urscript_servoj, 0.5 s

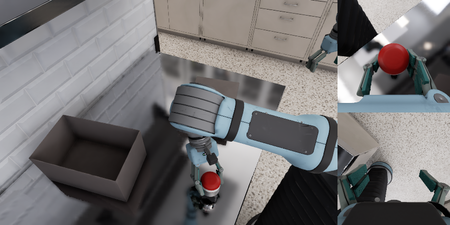R joints 66 7 39 3 -105 -6, 553 -272 1007, 0 0 -100, 0 -100 0, 120. L joints -47 120 110 116 -63 22, 192 407 986, -49 -6 -87, -10 99 -1, 61. Torso joints 428. Camera -107 566 1690, 66 -12 -74, -25 -96 -7
servoj([1.1460, 0.1213, 0.6841, 0.0509, -1.8337, -0.0987]) # right
rq_move(0) # right
servoj([-0.8191, 2.0908, 1.9132, 2.0284, -1.0994, 0.3900]) # left
rq_move(126) # left
set_torso([0.428])

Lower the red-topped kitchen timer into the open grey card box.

servoj([1.1452, 0.1217, 0.6851, 0.0511, -1.8338, -0.0989]) # right
servoj([-0.7100, 2.1518, 1.7755, 1.9564, -1.2888, -0.0200]) # left
rq_move(134) # left
